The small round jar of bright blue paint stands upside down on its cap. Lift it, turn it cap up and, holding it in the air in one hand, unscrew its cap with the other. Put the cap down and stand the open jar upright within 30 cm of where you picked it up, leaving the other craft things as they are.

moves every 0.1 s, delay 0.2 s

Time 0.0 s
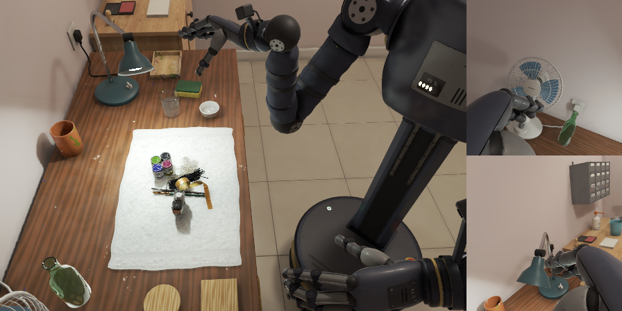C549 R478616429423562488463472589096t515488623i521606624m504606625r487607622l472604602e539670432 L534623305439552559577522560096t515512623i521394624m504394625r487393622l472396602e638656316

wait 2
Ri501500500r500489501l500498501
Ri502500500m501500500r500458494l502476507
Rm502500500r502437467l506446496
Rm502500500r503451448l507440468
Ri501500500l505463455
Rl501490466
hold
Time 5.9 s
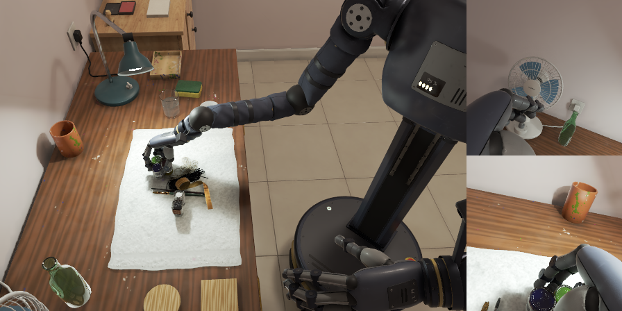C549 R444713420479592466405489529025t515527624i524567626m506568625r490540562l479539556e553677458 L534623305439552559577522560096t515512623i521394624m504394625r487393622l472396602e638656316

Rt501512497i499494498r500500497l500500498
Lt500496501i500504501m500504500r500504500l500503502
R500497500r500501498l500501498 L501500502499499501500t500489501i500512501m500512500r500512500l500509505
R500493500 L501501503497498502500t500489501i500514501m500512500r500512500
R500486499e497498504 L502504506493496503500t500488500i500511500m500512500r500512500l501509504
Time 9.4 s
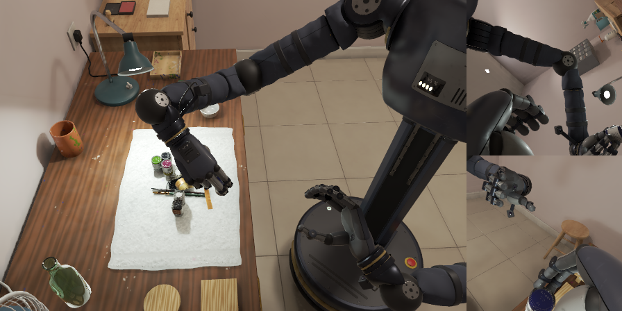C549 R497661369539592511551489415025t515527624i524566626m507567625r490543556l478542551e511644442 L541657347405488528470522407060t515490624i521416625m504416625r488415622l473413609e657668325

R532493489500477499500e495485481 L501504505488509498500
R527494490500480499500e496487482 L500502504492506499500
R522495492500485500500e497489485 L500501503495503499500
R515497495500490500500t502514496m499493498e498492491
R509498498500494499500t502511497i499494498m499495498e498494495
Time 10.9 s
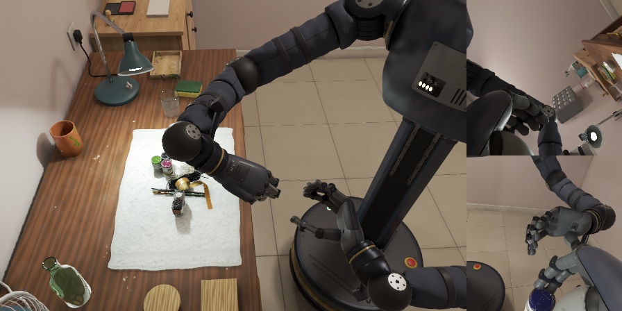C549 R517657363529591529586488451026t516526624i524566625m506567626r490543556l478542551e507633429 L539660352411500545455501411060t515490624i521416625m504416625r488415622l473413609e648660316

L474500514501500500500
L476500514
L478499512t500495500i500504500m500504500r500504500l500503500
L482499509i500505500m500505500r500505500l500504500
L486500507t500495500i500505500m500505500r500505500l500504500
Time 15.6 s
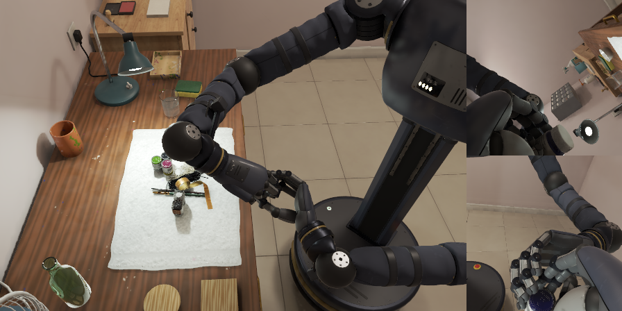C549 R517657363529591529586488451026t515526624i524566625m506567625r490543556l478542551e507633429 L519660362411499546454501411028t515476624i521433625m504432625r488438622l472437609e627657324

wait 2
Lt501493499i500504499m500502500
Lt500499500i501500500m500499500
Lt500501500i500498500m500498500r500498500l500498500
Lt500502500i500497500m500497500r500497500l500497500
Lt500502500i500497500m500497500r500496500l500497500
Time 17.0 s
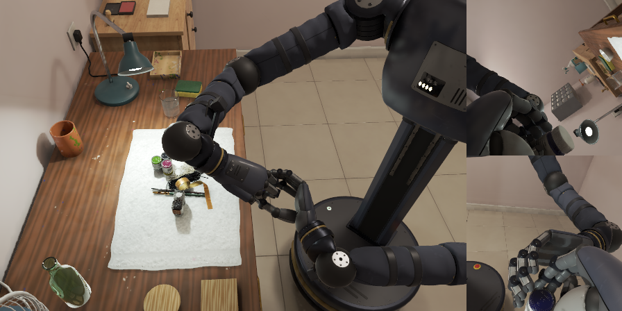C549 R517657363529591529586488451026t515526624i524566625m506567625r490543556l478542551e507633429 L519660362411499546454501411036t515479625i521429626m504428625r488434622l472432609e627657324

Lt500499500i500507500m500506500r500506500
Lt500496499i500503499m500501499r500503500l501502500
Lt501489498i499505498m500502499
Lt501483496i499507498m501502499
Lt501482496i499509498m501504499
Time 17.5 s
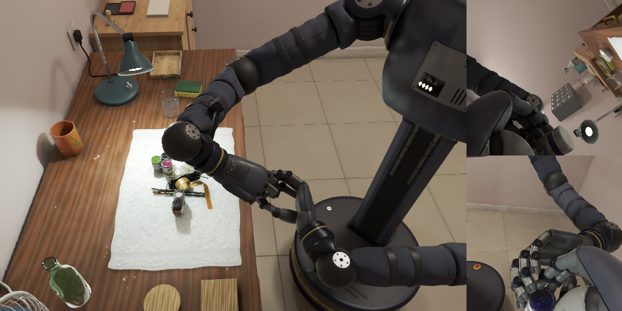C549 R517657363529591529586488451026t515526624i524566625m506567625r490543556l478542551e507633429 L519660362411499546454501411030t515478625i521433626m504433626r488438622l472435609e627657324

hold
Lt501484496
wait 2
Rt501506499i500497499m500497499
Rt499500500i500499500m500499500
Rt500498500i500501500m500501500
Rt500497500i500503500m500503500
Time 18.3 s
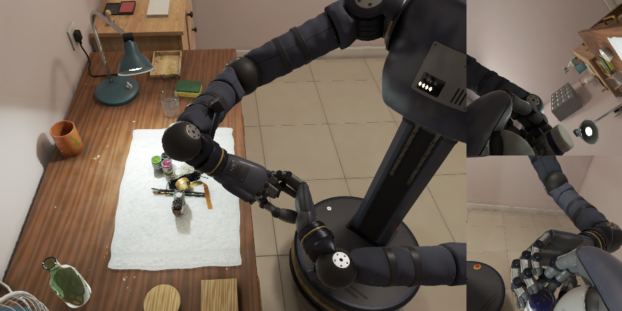C549 R517657363529591529586488451027t515526624i524567625m506568625r490543556l478542551e507633429 L519660362411499546454501411028t515475625i521432626m504432626r488439622l473436609e627657324

Rt500497500i500504500m500504500
R500500500t500495500i500506500m500506500r500499502l500499501
Rm500504500r500498506l501497503 L500500500
Rr500499505l501498505
Rr500499503
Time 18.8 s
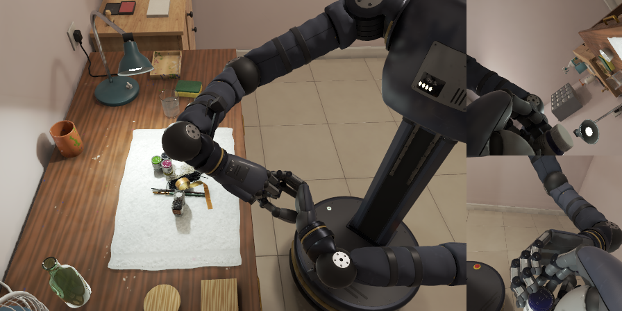C549 R517657363529591529586488451038t515520624i524573625m506574626r490542557l478541551e507633429 L519660362411499546454501411028t515474624i521432626m504432626r488439622l473437609e627657324

Rr500500502l500500502
R500498500r500500502l500500502
R500494500r500500502e497494501
R501486500r500500502l500500502e494487504
R501478501499501501500r500500502e491480506
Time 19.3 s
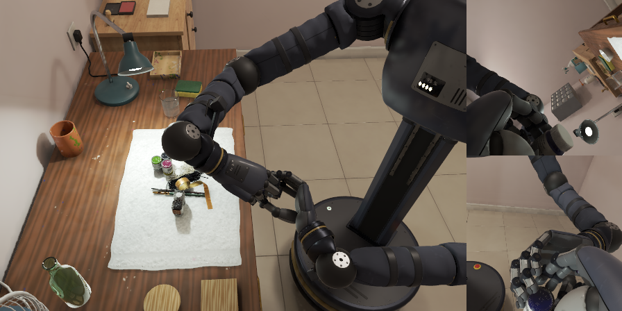C549 R517656363529591529586488451041t515519624i524574625m506575626r490541563l479539557e507633429 L519660362411499546454501411028t515474624i521432626m504432626r488439622l473437609e627657324

R500471501498505501500r500500502l500500502e490479511
R499465502497510502500 L500500501501499498500
R499463503496514504500r500500501 L499499501503499493500
R498464504495518505500 L497498501508499486500
R497471504495521505500t500495500i500505500m500505500 L495497501514498477500
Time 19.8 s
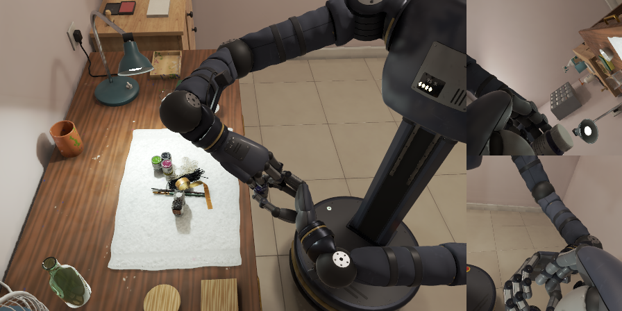C549 R517641363528593523581489442041t515519624i524574625m506575626r490541565l478539559e503624434 L519660362411501545455504411028t515474624i521432626m504432626r488439622l473436609e627657324

R495482503496522506500 L492496502519497469500
R493492503498521507500 L490496502522497463500
R492498503500521507500t500499500 L489497501523497460500
R491501502500522507500 L489497500524497459500
R491502502500522507500 L488497500524497459500
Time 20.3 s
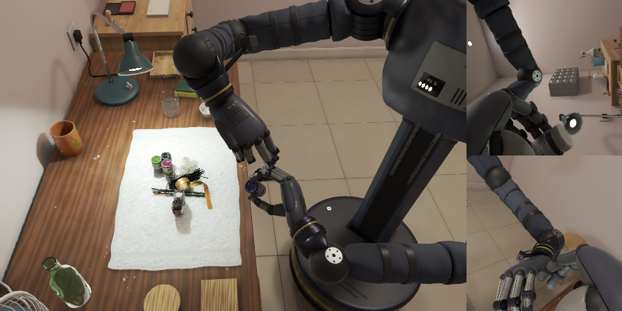C549 R514631364522597506554493416050t515514624i524579625m506579626r490541566l478539559e500619448 L515660363418533547474552419028t515474624i521432626m504432626r488439622l473436609e624653322

R492502503501522507500e501491522 L488497500524497459500
R492502503501522507500 L488498500525497460500
R492502503500521507500 L488500500527496461500
R492503502500521507500 L487501500528496462500
R492504502501521507500 L488501501529497463500e484484503
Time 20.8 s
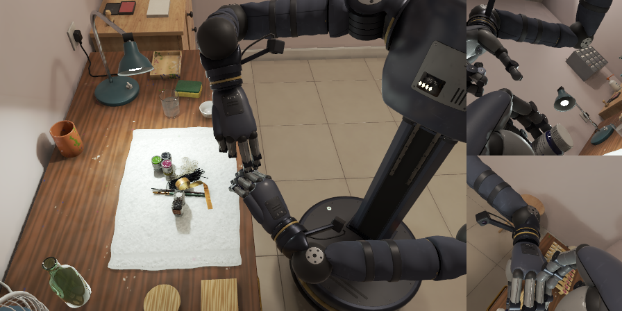C549 R508632365510599501515499401050t515514624i524579625m506579626r490541566l478539559e501616460 L509660364454558567534582453028t515474624i521432626m504432626r488439622l473436609e615645322

R491507502501519506500 L488502500530497463500t501485496i500510497m499505498e484480501
R491512502500517504500 L488503498530496463500e487487504
R491517502500515502500 L488503500530496463500e491496509
R492519502500512501500 L490503501528496465500e494500507
R492519502500511500500 L492503502525497469500e497500505
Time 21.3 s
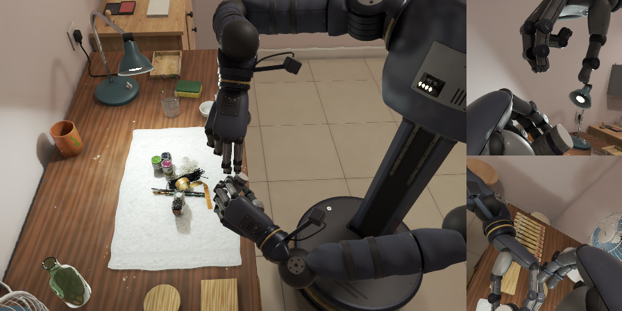C549 R503636366500600499478499402050t515514624i524579625m506579626r490541566l478539559e501614465 L504660365483532593587550498028t515475624i521433626m503432625r488439622l473436609e607637325

R494516501500509500500 L494503500520497476500e498500502
R496510501500505500500 L496501501513498485500
R498505501500503500500 L498500501507499492500
hold
R501500500
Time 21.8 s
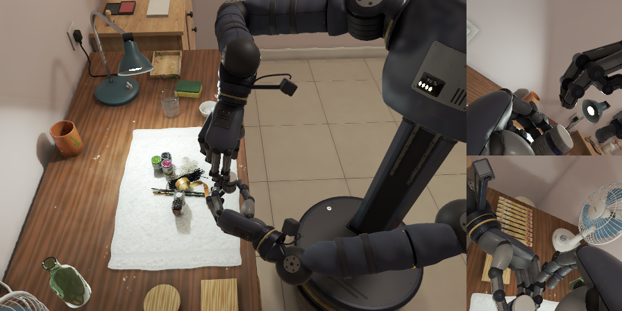C549 R499645367500600500463500407050t515514624i524579625m506579626r490541566l478539559e503617468 L500660366486502599599505513027t515475624i521433626m503432625r488439622l473436609e605637327

hold
hold
R501503499502499501500 Lt503476493i500514496m501507498
R501506499503499501500t500504500i500497500m500496500 Lt504467488i500519494m501510497
R501510498504500501500t501508499i499496500m500496499 Lt504466487i499519494m501510496
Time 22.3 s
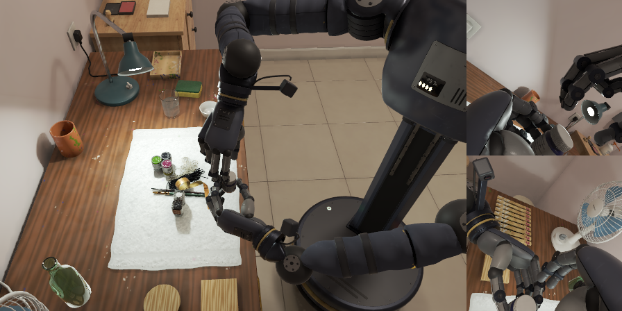C549 R499645367500600500462500407050t515514624i524579625m506579626r490541566l478539559e503617468 L500660366486501599599503514027t515475624i521433626m503432625r488439622l473436609e605637327

R501514498505500501500t500503500i500497500 Li499520494m500511496l500501500
R501514498t500508499i500496499m500495499r500500499l501500499
R500512500502500500500t500498500i501500500m500500501r500500501l501500500 Li499521493m500512496
R501509501i500501500
R501506501m500502500r500500501
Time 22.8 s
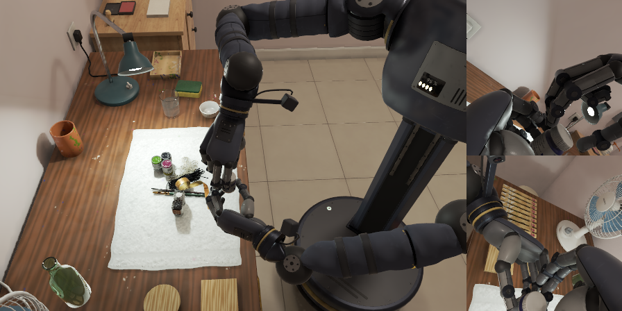C549 R500651366498600507463505407037t515522624i524574625m506574625r490541565l479539559e502619464 L500660366486501599599503514026t515473624i523432626m503432625r488439622l473437609e605637327

hold
hold
Rt500504500i500496500m500497500
Rt500505500m500496500
Ri500495500
Rt500504500i500496500m500496500
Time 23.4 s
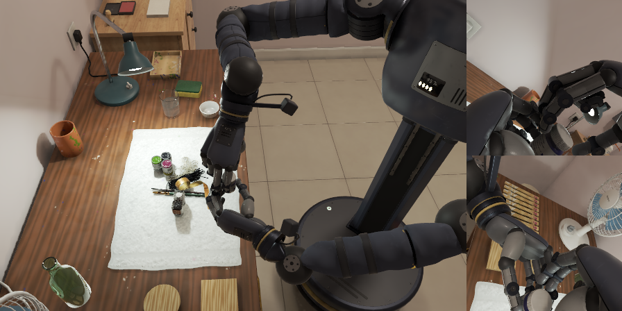C549 R500654367498600507463506407041t515519624i524575625m506574625r490541566l479539559e502620465 L500660366486501599599503514026t515473624i522432626m503432626r488439622l473437609e605637327

Ri500496500m500496500
Rt500503500i500496500m500496500
Rt500503500i500496500m500496500
Rt500503500i500496500m500496500
Rt499499500i500501500m500499500
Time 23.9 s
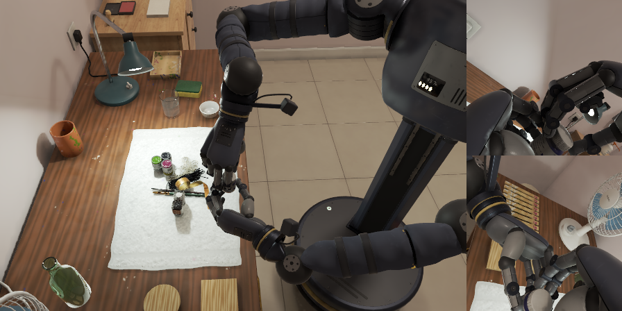C549 R500654367498600507463506407028t515525624i524568625m507568625r490541566l479539559e502620465 L500660366486501599599503514026t515473624i522432626m503432626r488439622l473437609e605637327

Rt500511497i499495498m499496498r500500498l500500499
Rt502524493i498489497m499490496r500500497l500500498
Rt504533488i498484495m499486494l500500497
Rt504531488m500486494r500500497
R500500500500499500500t504531488i498483495m500484494r500500497l501501497
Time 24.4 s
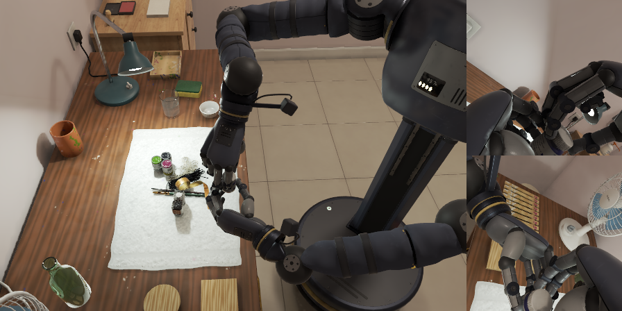C549 R500654367498600507463506407023t515527624i524566625m506566625r490541565l479539558e502620465 L500660366486501599599503514026t515473624i522432626m503432626r488439622l473437609e605637327

R500500500500498500500i497483494
R500499500500495500500r500500497l500501498
R500499500500492500500l500500498
R500500500500486499500r499500497l500500498
R500500500500481498500
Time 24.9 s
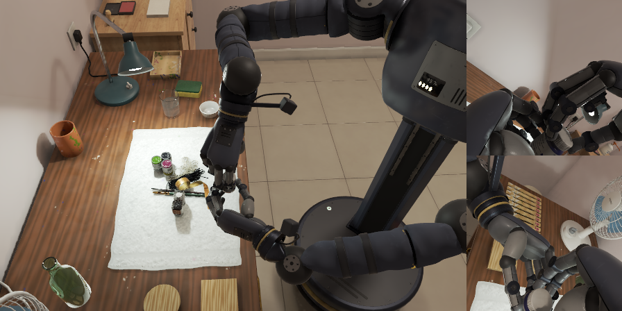C549 R500654367498600507467506406022t515528624i524565625m506565625r491541560l479540554e503619465 L500660366486501599599503513026t515473624i523432626m503431626r488439622l473437609e605637327

R500500500500478498500
R500499500501477498500t500532487m499487494r500501498l500501499
R499499499501477498500 L500499499
R499500499500479499500t496531487i498483494r500501499l500501499
R500500499500482499500
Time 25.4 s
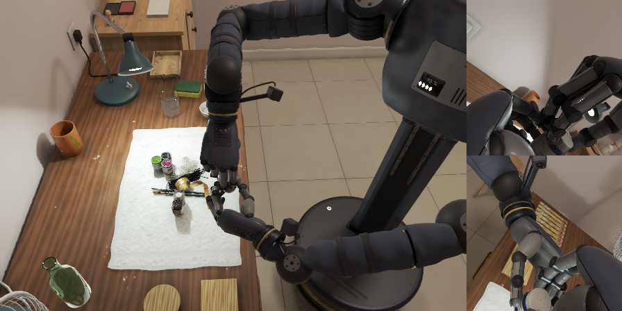C549 R499654367498600508502508400021t521528624i523565625m506563624r490541557l479540552e502619465 L500660366486501599599503514026t515473624i523433626m503432625r488439622l473437609e605638327

R499500500500485499500t493530487i498482494m501489495r500502499
R499500499500488499500
R499500499500491499500t490530488
R499500499500494500500
R499500499500495500500t488530488m500490496
